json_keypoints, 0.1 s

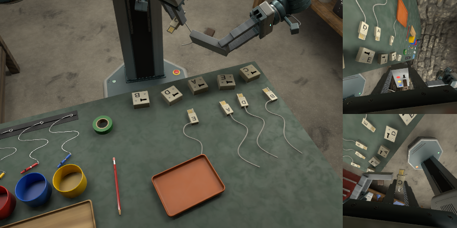R 450 91 232, -32 36 -88, -78 -62 3, 24. L 530 224 161, 18 -88 -43, 36 -35 87, 54. Camera 1198 -74 770, -58 11 -81, 19 98 -1
{"right": {"points": [487.9, 47.3, 336.8, 466.9, 104.2, 230.9, 432.5, 77.0, 232.2]}, "left": {"points": [508.6, 330.2, 213.2, 543.6, 211.2, 193.2, 517.2, 237.5, 128.9]}}

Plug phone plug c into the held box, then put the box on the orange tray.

{"right": {"points": [458.9, 99.6, 339.6, 423.2, 148.6, 235.5, 409.1, 134.3, 235.6]}, "left": {"points": [508.6, 330.6, 213.1, 541.8, 213.3, 189.1, 518.9, 235.9, 133.3]}}
